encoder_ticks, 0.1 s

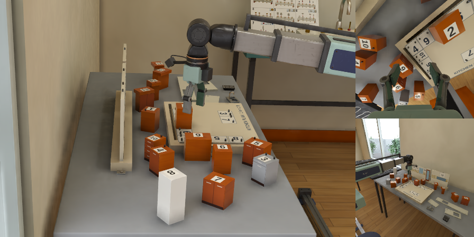R joints 7 96 115 94 0 -96 27, 712 -79 112, 0 -1 -100, -56 -83 0, 70. Torso joints 662. Camera 896 1551 717, -8 -93 -37, -100 6 5
2124,3143,115,94,2044,956,2359,70,662

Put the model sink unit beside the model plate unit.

2100,3144,112,91,2048,956,2238,70,662
